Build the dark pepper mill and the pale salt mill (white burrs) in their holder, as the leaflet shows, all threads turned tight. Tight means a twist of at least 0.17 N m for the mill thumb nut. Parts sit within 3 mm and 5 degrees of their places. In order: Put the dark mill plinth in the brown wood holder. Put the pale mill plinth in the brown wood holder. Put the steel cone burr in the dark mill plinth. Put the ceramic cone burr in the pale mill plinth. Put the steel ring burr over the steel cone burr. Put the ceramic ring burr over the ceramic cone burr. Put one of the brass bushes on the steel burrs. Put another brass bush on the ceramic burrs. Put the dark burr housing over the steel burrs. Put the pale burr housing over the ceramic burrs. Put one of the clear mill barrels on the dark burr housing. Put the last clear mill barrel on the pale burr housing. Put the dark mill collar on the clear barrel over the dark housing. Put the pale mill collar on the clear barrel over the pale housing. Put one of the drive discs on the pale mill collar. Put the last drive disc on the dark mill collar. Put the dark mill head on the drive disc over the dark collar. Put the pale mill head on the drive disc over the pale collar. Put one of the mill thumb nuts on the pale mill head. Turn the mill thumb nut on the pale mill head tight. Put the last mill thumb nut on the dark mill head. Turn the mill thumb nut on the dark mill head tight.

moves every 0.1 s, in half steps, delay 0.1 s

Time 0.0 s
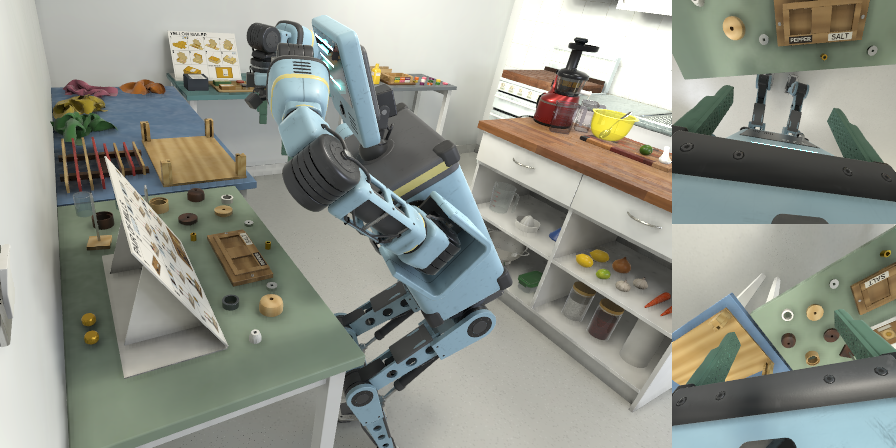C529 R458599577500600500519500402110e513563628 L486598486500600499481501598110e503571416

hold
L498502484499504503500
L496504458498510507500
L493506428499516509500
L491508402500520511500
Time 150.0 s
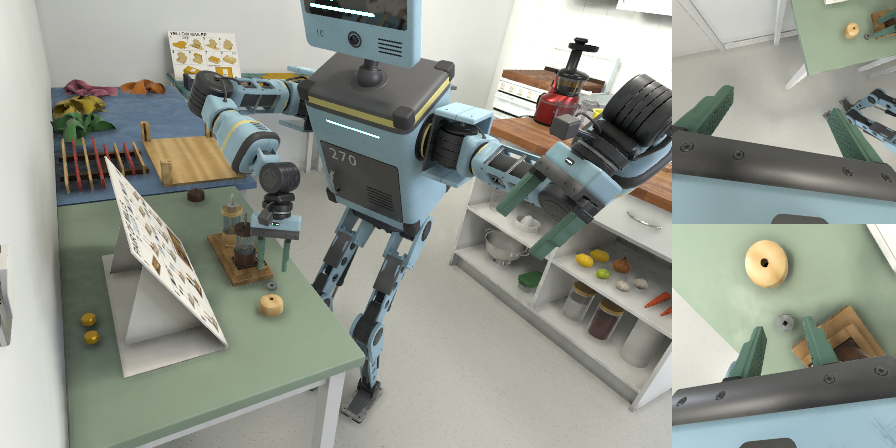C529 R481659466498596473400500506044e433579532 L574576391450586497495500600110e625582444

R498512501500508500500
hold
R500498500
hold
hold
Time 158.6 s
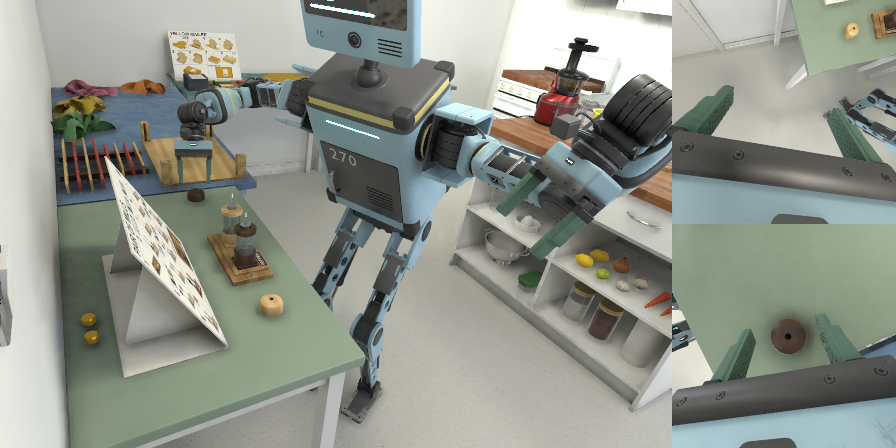C529 R406655571511587451402500478071e442604663 L574576391450586497495500600110e625582444

R501526502
R500550504
R500558506
R500552504
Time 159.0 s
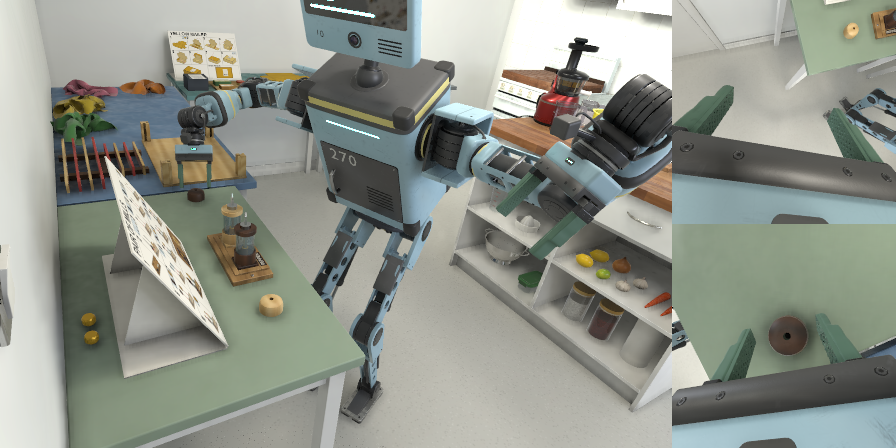C529 R406662572511587451402500478071e441603663 L574576391450586497495500600110e625582444

R501534502
R500516500e492490497
Re492486497
hold
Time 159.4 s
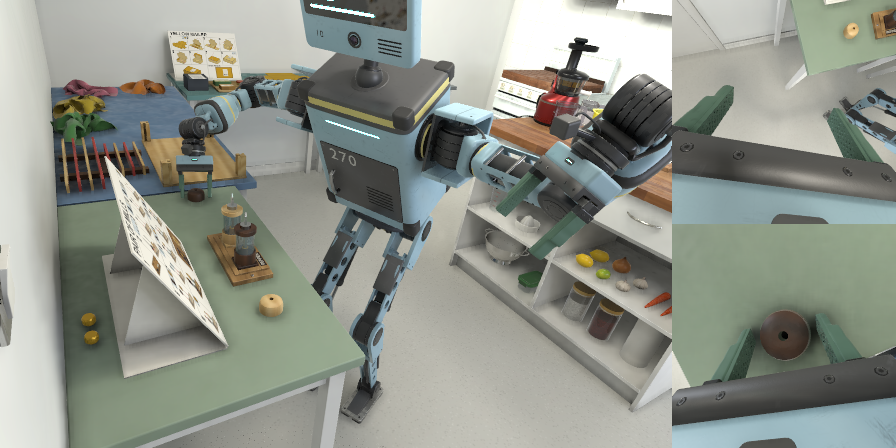C529 R406669572511587451402500478071e440601662 L574576391450586497495500600110e625582444

hold
R500500500500500500460
R500500500500500500460
R500500500500500500460
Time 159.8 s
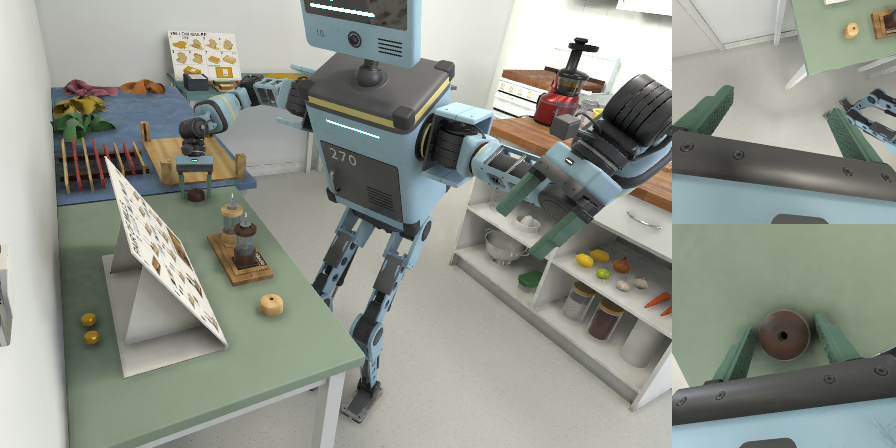C529 R406669572511587451402500478056e440601662 L574577391450586498495500600110e625582444

R500500500500500500490
R500500500500500500490
R500500500500500500490
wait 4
R507478491
R515456477
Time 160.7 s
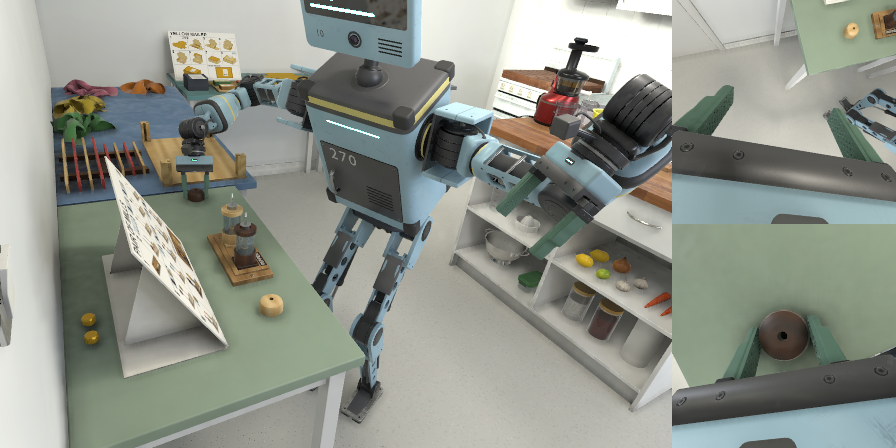C529 R407667571511587451402500478054e440600662 L574576391450586497495500600110e625582444

R526442457e486494491
R538436438e474496482
R547434423e457488468
R554436414500500500500e443480454
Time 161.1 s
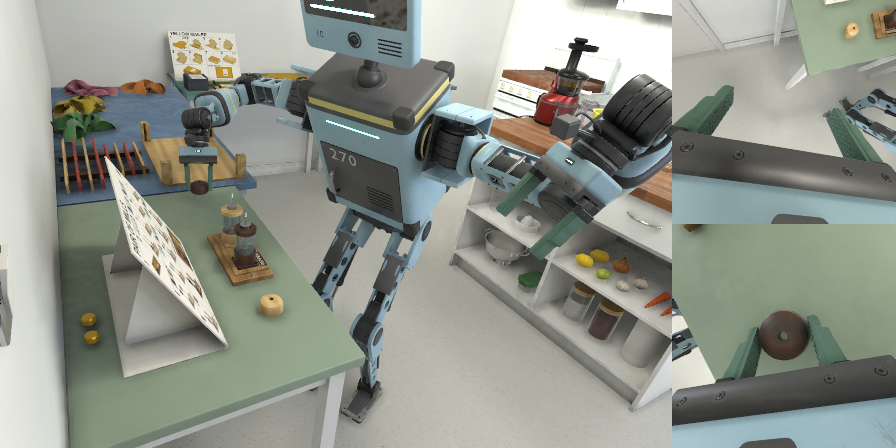C529 R415654559511587451402500478054e434599659 L574576391450586497495500600110e625582444

R556438409
R556438409
R556438409500502500500
R555438410
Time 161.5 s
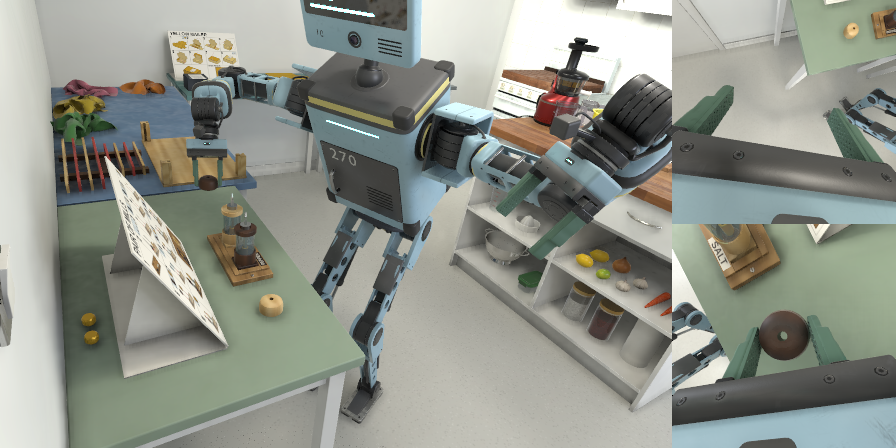C529 R427640540511587452402500478054e419590643 L574576391450586497495500600110e625582444

R555438410
R555440411498500501500
R555448411e462430388
R554456414e474432386
